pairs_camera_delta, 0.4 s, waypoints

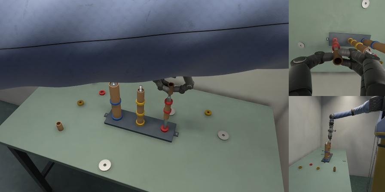R 103 -26 840, -8 68 73, -95 -27 16, 13, tips 0 -20 158, 15 13 160, -15 19 160. Base. Camera 859, 2 -71 -71

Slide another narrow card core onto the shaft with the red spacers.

position x=-2 y=+34 z=+34 grip=-13 thumb thumb_x=+0 thumb_y=+8 thumb_z=-4 index index_x=+0 index_y=-6 index_z=-3 middle middle_x=+0 middle_y=-10 middle_z=-6 | base forward=+0 left=+0 turn_left=+0.0
